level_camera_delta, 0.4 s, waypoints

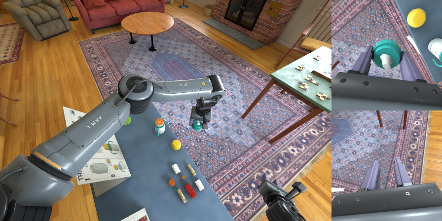R 457 660 107, 47 65 60, 79 0 -62, 32. L 172 641 378, 0 100 0, -97 0 23, 59. Head 38 54. Camera 819, 0 81 59, 100 0 0

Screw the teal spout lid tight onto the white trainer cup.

R453500573500484500500 L419500532500484500490
